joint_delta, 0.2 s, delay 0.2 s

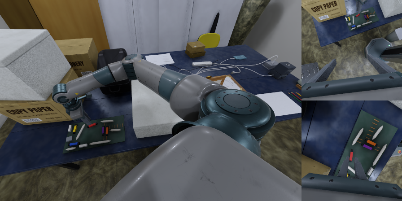R joints 75 14 -93 86 -104 82 0, 613 -5 825, 0 0 -100, -95 30 0, 20. L joints 110 95 -85 137 108 -90 -1, 373 415 1113, 21 -22 -95, -71 -70 0, 128. Torso joints 731. Base. Head -45 52. Camera 108 -50 1450, 44 -44 -78, -70 -71 0

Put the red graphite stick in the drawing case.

R481495491478485481489500 B500500500 E501499
